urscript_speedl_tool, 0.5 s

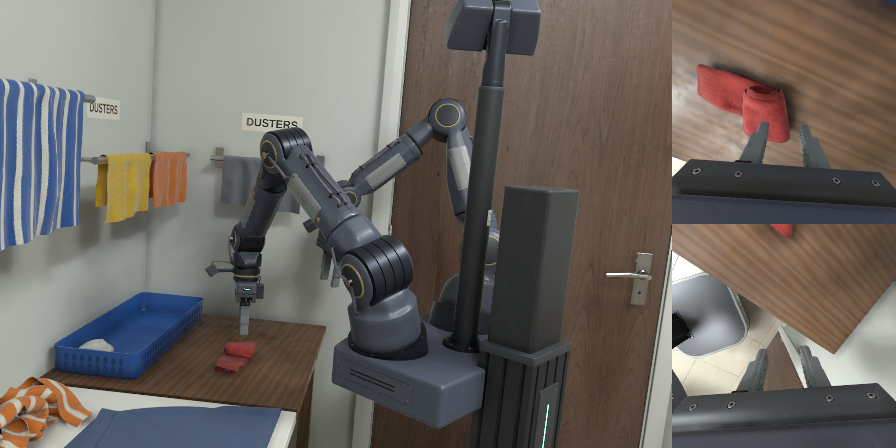R 12 358 1586, -10 99 14, -56 -17 81, 40. L -195 488 1523, 2 99 -10, -19 10 98, 38. Base. Camera 552, 1 13 99, 100 -8 0

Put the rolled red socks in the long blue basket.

speedl(in_tool([0.000, 0.000, 0.000, 0.00, 0.00, 0.00]), a=5) # right
rq_move(162) # right
speedl(in_tool([0.006, -0.012, 0.021, 0.06, -0.04, -0.23]), a=5) # left
rq_move(167) # left
set_base([0.000, 0.000, 0.000])
